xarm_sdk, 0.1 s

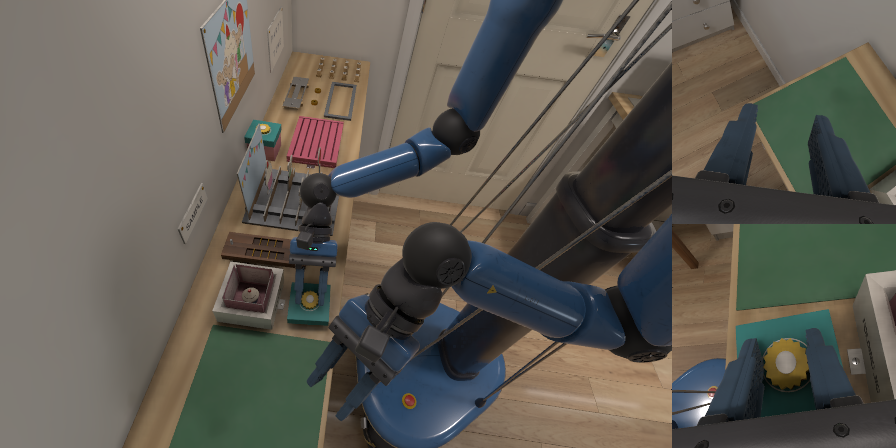R 419 58 46, 7 72 -69, 100 -10 0, 37. L 395 286 232, 50 44 -74, 66 -75 0, 44. Base. Camera 434 403 724, -9 -62 -78, -100 6 7
right.set_servo_cartesian([419.4, 58.3, 45.9, 179.8, -46.6, 84.7])
right.set_gripper_position(332)
left.set_servo_cartesian([395.4, 286.3, 232.2, -179.7, -41.9, 41.3])
left.set_gripper_position(395)
base.move(0.0, 0.0, 0.0)

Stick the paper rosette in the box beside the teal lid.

right.set_servo_cartesian([420.3, 57.9, 60.5, 179.6, -47.1, 84.3])
right.set_gripper_position(330)
left.set_servo_cartesian([395.2, 286.2, 232.4, -179.7, -41.9, 41.3])
base.move(-0.1, -0.1, 0.0)
